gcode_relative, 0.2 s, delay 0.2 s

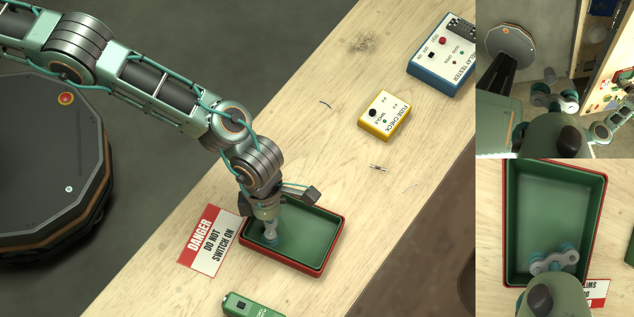R 653 -642 906, 12 -21 -97, -21 -96 19, 40. L 470 -19 1196, -11 -36 -92, 49 -83 27, 40. Camera 529 -1222 2211, 5 49 -87, 99 -13 -1

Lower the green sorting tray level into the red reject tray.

T1 G91 G1 X-2.4 Y4.4 Z16.7
